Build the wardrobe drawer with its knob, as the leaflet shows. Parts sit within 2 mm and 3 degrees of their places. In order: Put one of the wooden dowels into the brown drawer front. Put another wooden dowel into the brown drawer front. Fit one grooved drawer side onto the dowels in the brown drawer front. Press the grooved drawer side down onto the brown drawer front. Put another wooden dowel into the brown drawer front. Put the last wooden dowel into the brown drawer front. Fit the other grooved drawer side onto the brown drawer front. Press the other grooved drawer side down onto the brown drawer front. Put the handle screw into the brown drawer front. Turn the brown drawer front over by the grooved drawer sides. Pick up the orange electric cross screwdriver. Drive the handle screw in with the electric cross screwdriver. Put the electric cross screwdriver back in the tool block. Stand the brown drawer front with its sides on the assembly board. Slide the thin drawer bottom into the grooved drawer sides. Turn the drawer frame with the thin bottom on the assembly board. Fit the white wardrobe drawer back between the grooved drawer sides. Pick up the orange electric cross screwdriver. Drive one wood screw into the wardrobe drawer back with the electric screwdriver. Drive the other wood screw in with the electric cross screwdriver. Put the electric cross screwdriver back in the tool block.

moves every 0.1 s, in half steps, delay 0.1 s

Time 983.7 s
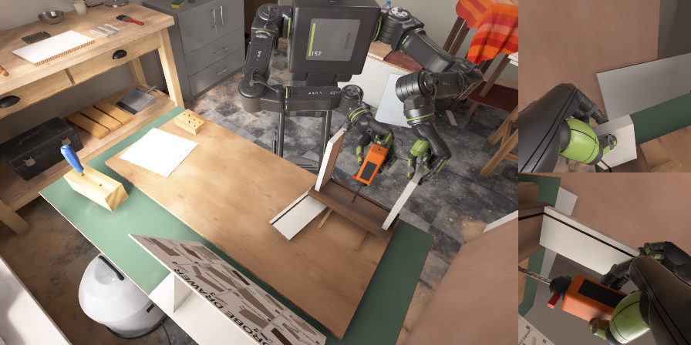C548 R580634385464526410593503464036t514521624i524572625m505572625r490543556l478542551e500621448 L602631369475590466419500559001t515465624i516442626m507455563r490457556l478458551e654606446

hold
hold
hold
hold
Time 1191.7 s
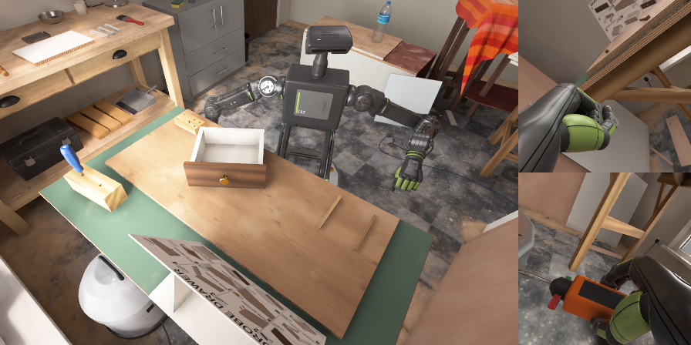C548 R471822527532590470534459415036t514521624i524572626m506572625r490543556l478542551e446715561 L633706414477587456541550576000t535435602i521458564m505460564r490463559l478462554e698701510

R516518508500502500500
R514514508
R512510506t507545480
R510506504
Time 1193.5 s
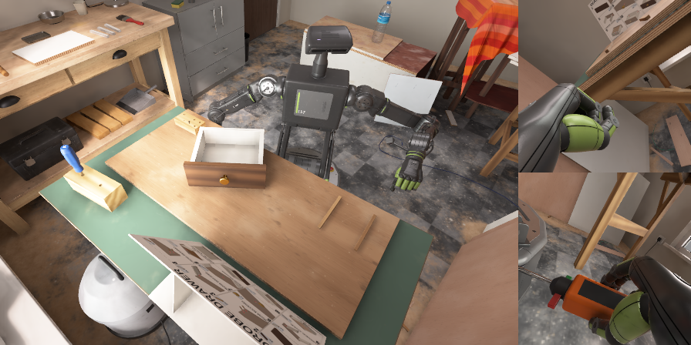C548 R477828530532590469533459415036t515521624i524572626m506572625r490543556l478542551e450722562 L633706414477587456541550576000t535435602i521458564m505460564r490463559l478462554e698701510

hold
R500498500
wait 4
R500498500
R500498502
R502498502
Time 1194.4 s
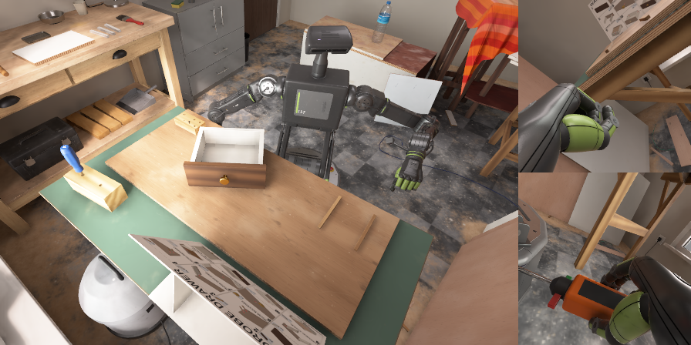C548 R477828530532590469533459415036t515521624i524572626m506572625r490543556l478542551e450722562 L633706414477587456541550576000t535435602i521458564m505460564r490463559l478462554e698701510

hold
R502498500
R504498502
hold
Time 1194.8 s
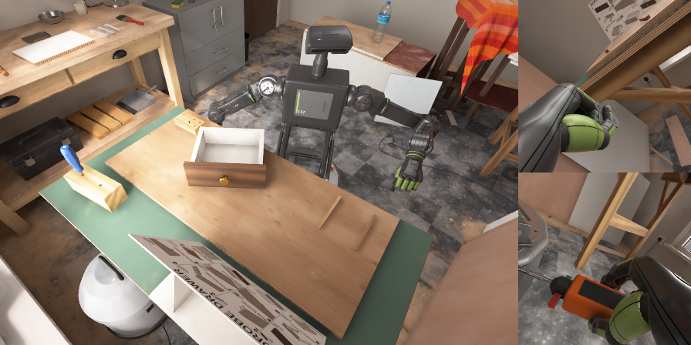C548 R477828531532590469533459415036t515521624i524572626m506572625r490543556l478542551e450722562 L633706414477587456541550576000t535435602i521458564m505460564r490463559l478462554e698701510

R502496500
R502496500
hold
hold
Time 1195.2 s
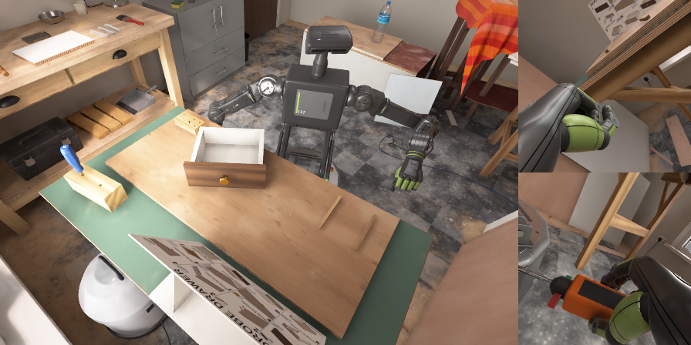C548 R478828531532590469533459415036t515521624i524572626m506572625r490543556l478542551e450722562 L633706414477587456541550576000t535435602i521458564m505460564r490463559l478462554e698701510

hold
R500498500
hold
hold
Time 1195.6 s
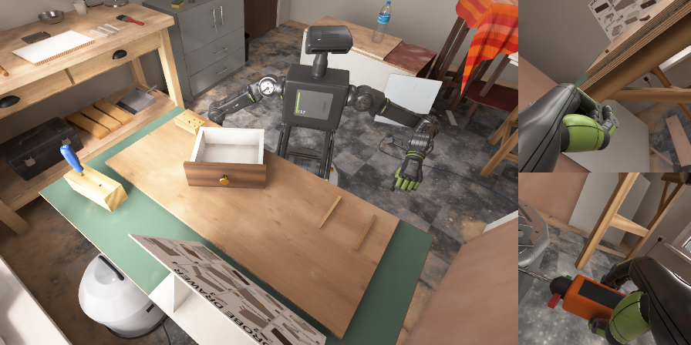C548 R478828531532590469533459415036t515521624i524572626m506572625r490543556l478542551e450722562 L633706414477587456541550576000t535435602i521458564m505460564r490463559l478462554e698701510

hold
hold
R498498500
hold
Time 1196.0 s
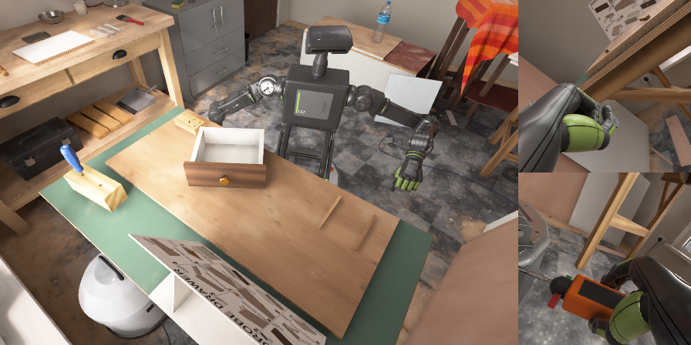C548 R478828531532590469533459415036t515521624i524572626m506572625r490543556l478542551e450722562 L633706414477587456541550576000t535435602i521458564m505460564r490463559l478462554e698701510

R498496500
hold
hold
hold
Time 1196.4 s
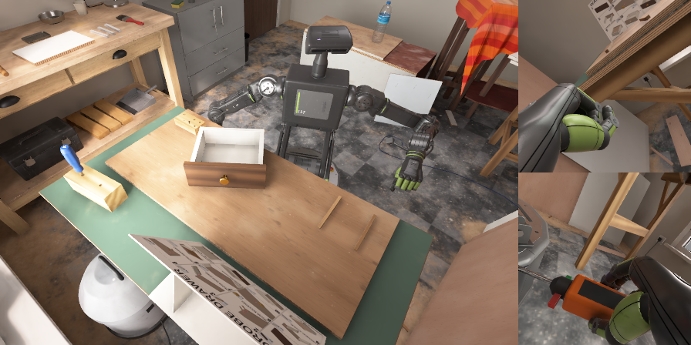C548 R478828531532590469533459415036t515521624i524572626m506572625r490543556l478542551e450722562 L633706414477587456541550576000t535435602i521458564m505460564r490463559l478462554e698701510

hold
hold
R498498498
hold
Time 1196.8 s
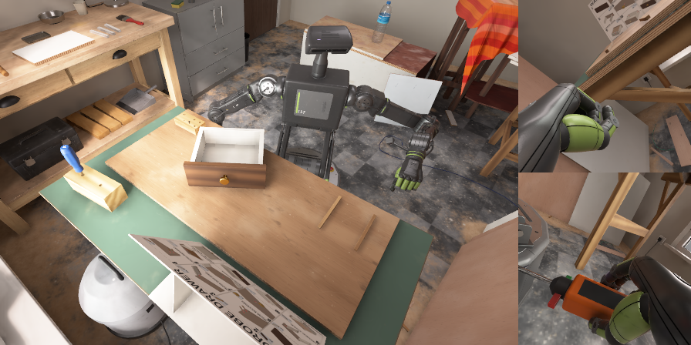C548 R478828531532590469533459415036t515521624i524572626m506572625r490543556l478542551e450722562 L633706414477587456541550576000t535435602i521458564m505460564r490463559l478462554e698701510

hold
hold
R500498496502500500500
R500498494504498500500
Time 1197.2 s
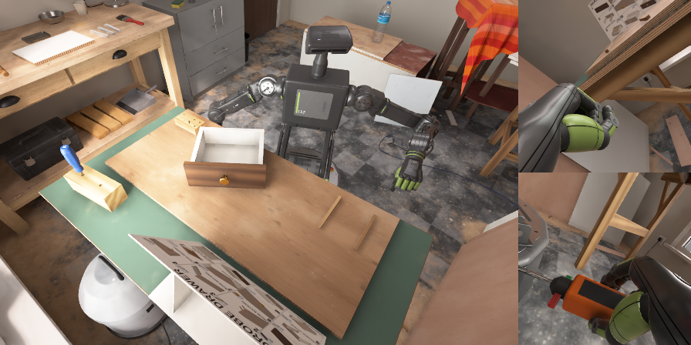C548 R478828531532590469533459415036t515521624i524572626m506572625r490543556l478542551e450722562 L633706414477587456541550576000t535435602i521458564m505460564r490463559l478462554e698701510

R502498490506494500500
R502498488508492502500
R504498486508492502500
R504498486508492502500
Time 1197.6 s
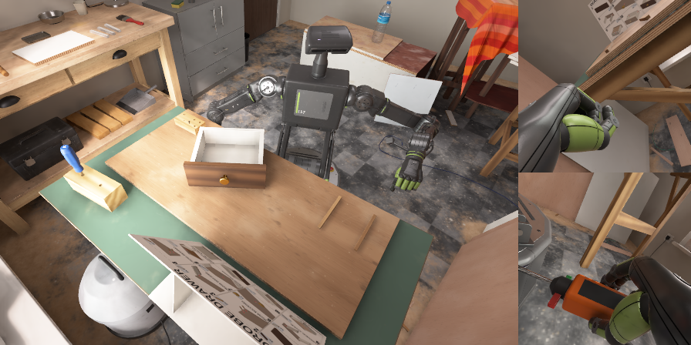C548 R478829528532591475538464415036t515521624i524572626m506572625r490543556l478542551e449721560 L633706414477587456541550576000t535435602i521458564m505460564r490463559l478462554e698701510

R506498484510492502500
R504500484510492502500
R504500486508492502500
R506498488508492502500
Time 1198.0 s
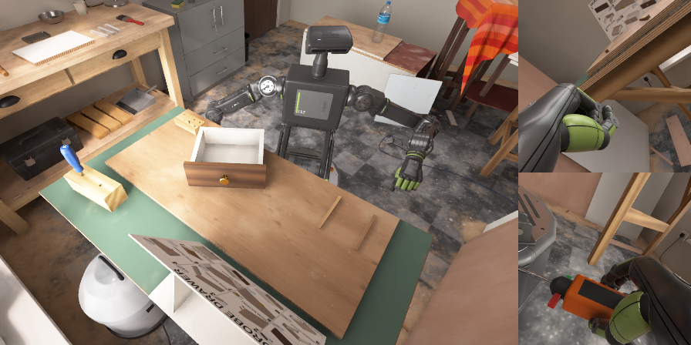C548 R480829525532593484544471415036t515521624i524572626m506572625r490543556l478542551e448718557 L633706414477587456541550576000t535435602i521458564m505460564r490463559l478462554e698701510

R504498490506494502500t504545480i498477493m499477491
R500498494504496500500
R500498496502498500500
hold
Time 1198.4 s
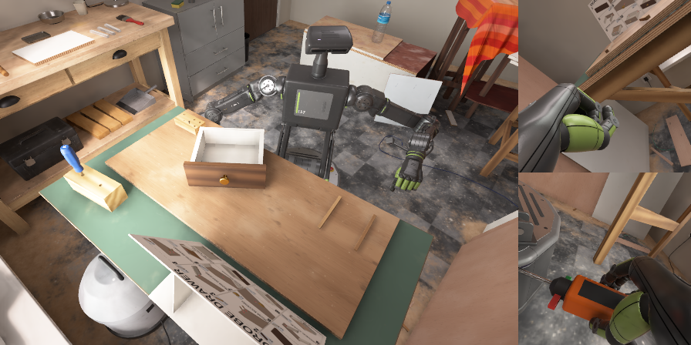C548 R480829524531594488548474416036t514521624i524572626m506572625r490543556l478542551e448718555 L633706414477587456541550576000t535435602i521458564m505460564r490463559l478462554e698701510

hold
hold
hold
hold
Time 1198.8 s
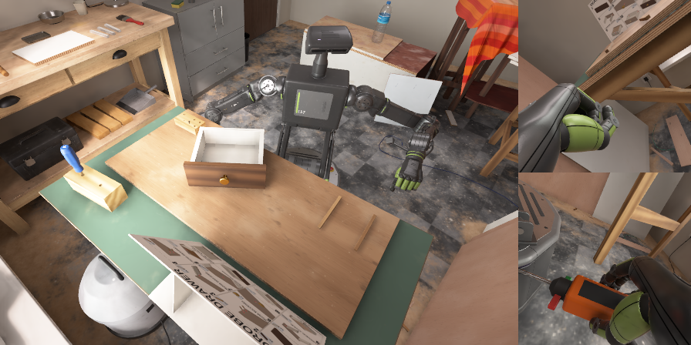C548 R480829524531594488548474416036t514521624i524572626m506572625r490543556l478542551e448718555 L633706414477587456541550576000t535435602i521458564m505460564r490463559l478462554e698701510

R502496498
hold
hold
R502496498
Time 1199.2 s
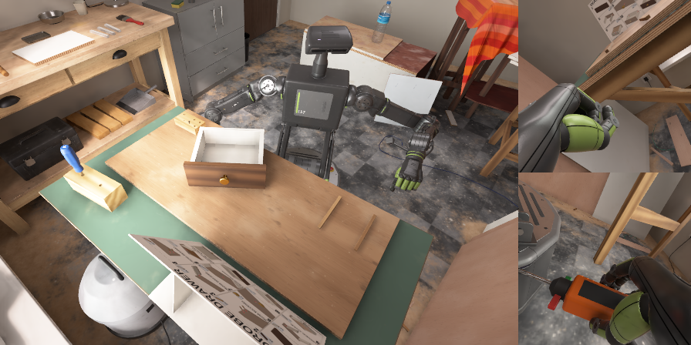C548 R480829524531594488548474416036t514521624i524572626m506572625r490543556l478542551e448717555 L633706414477587456541550576000t535435602i521458564m505460564r490463559l478462554e698701510

Rt507545480m499477490
R502496498
R502498500
R502498500
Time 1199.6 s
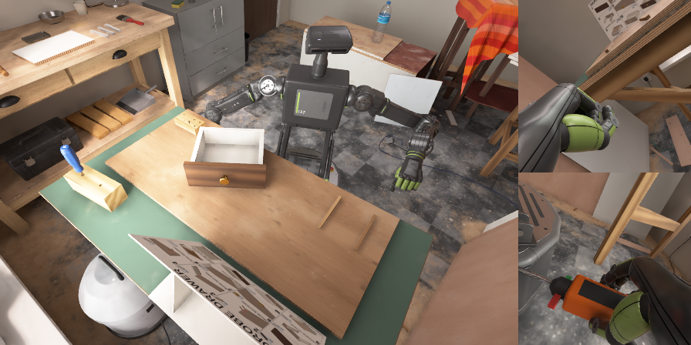C548 R481829523531594488548474416036t515521624i524572626m506572625r490543556l478542551e447717555 L633706414477587456541550576000t535435602i521458564m505460564r490463559l478462554e698701510

hold
hold
hold
hold
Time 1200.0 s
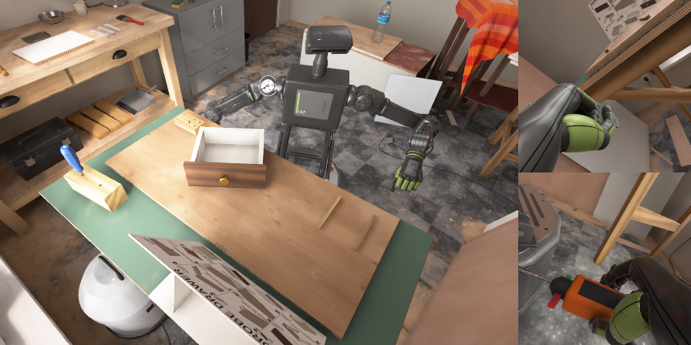C548 R481829523531594488548474416036t515521624i524572626m506572625r490543556l478542551e447717555 L633706414477587456541550576000t535435602i521458564m505460564r490463559l478462554e698701510

hold
R500498502
hold
R498496502
R498496502
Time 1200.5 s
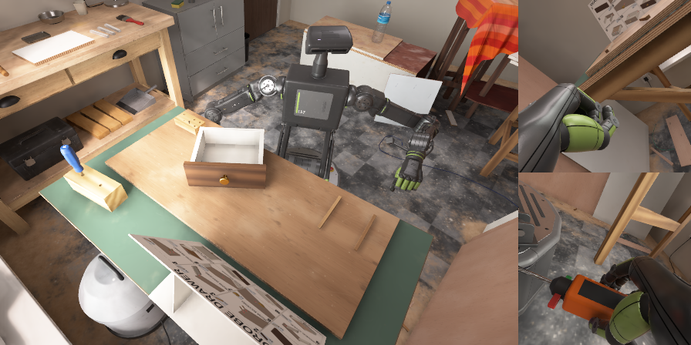C548 R481829524531594488548474416036t515521624i524572626m506572625r490543556l478542551e448717555 L633706414477587456541550576000t535435602i521458564m505460564r490463559l478462554e698701510

hold
R500498502
hold
hold
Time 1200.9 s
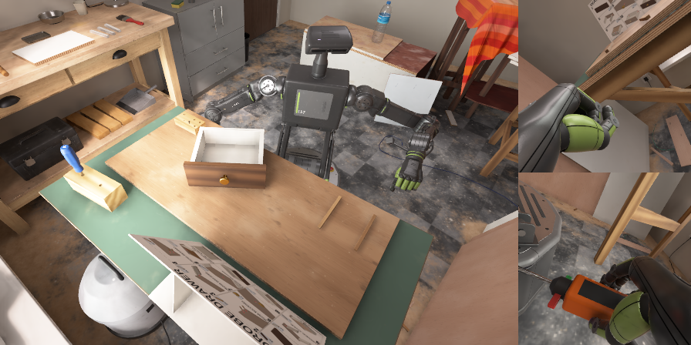C548 R481829524531594488548474416036t515521624i524572626m506572625r490543556l478542551e447717555 L633706414477587456541550576000t535435602i521458564m505460564r490463559l478462554e698701510

hold
R498498500
hold
R498496496500498500500
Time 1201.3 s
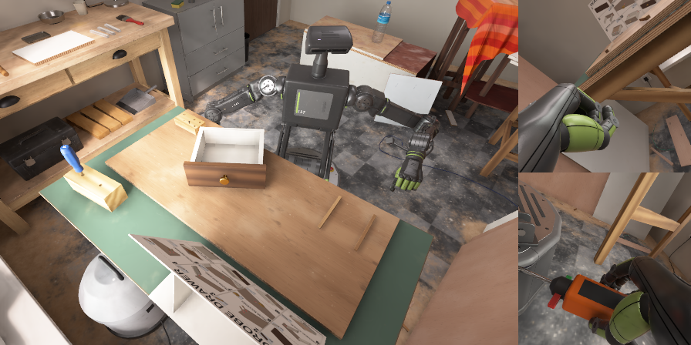C548 R481829524531594488548474416036t515521624i524572626m506572625r490543556l478542551e447717555 L633706414477587456541550576000t535435602i521458564m505460564r490463559l478462554e698701510

R500496492500494500500
R502498488502492500500e500500480
R506498486502490500500
R510496484500488500500
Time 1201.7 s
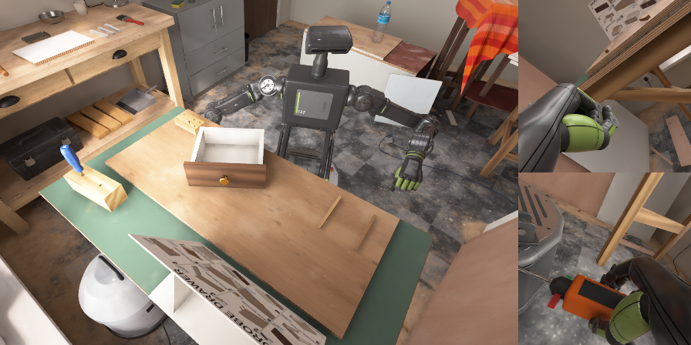C548 R481829522532594490551474418036t515521624i524572626m506572625r490543556l478542551e448717553 L633706414477587456541550576000t535435602i521458564m505460564r490463559l478462554e698701510

R510496486500488500500
R508498486500490500500e502502494
R506498490500492500500e502504498
R504498494e500502498
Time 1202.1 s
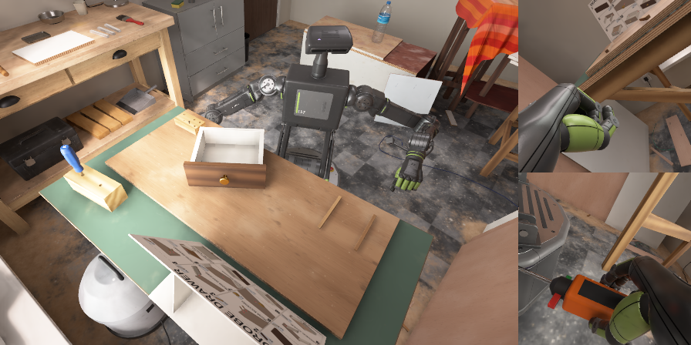C548 R483829519532594493558474423036t515521624i524572626m506572625r490543556l478542551e448718550 L633706414477587456541550576000t535435602i521458564m505460564r490463559l478462554e698701510

R502498496502498500500e500502498
hold
hold
hold
